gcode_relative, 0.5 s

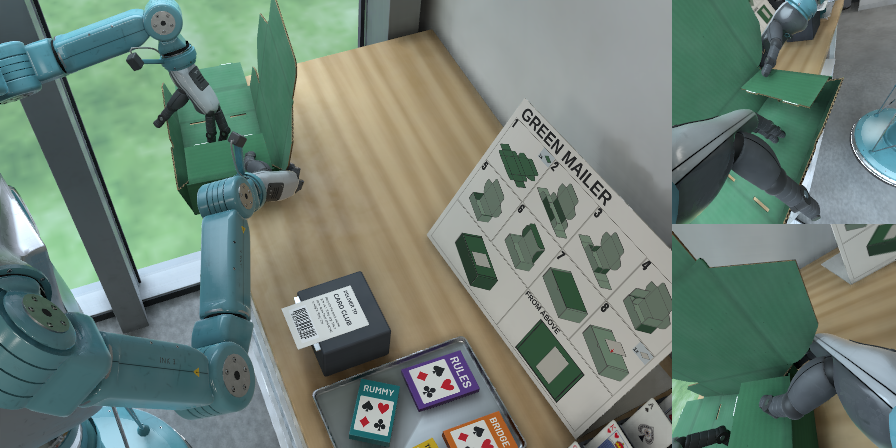R 550 75 893, 29 86 -42, 76 -47 -45, 49, tips 21 17 124, 21 79 125, 4 84 125. L 484 245 867, -38 7 -92, -51 81 28, 96, tips 17 13 123, 21 -100 126, 4 -103 126. Base. Camera 96 -745 1908, 37 49 -79, 80 -60 -1

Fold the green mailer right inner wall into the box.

T1 G91 G1 X0.0 Y0.0 Z0.0 A0.0 B0.0 C0.0 S50.1
T1 M100 (thumb) -0.4 -0.4 0.0
T1 M100 (middle) -0.1 -0.6 0.2
T2 G91 G1 X-9.6 Y-12.9 Z30.4 A-25.5 B-14.2 C1.8 S84.9
T2 M100 (thumb) 0.3 -5.2 0.9
T2 M100 (index) -0.1 4.2 -0.2
T2 M100 (middle) 0.0 3.2 0.0
